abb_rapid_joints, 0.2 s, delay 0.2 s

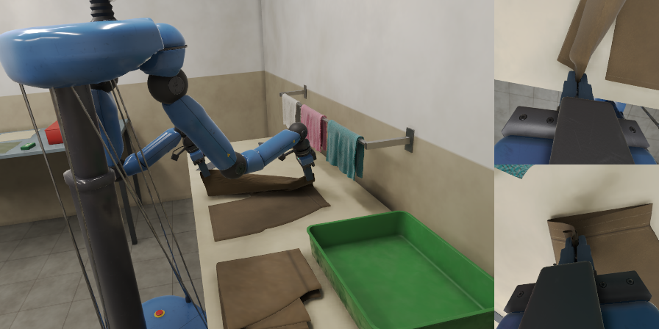R joints 8 26 79 2 -88 27, 653 -290 87, 30 0 -95, -55 -82 -17, 8. L joints -34 -9 131 -5 -104 -3, 371 44 120, 30 -10 -95, -56 -82 -9, 7. Torso joints 677. Base. Camera -501 -1121 702, 65 67 -36, 70 -71 -7
T_ROB_R: MoveAbsJ [8.3,26.3,78.9,2.3,-87.7,27.3], vmax, fine, tool0;
T_ROB_R: g_MoveTo 8.4;
T_ROB_L: MoveAbsJ [-33.6,-8.9,130.7,-4.7,-104.1,-3.5], vmax, fine, tool0;
T_ROB_L: g_MoveTo 6.7;
Set_torso [676.9];
Set_base [0.0,0.0,0.0];

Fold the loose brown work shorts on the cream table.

T_ROB_R: MoveAbsJ [6.8,27.4,77.1,1.9,-87.0,28.7], vmax, fine, tool0;
T_ROB_R: g_MoveTo 4.7;
T_ROB_L: MoveAbsJ [-33.7,-8.9,130.7,-4.8,-104.1,-3.4], vmax, fine, tool0;
T_ROB_L: g_MoveTo 7.7;
Set_base [-7.3,-11.3,0.0];
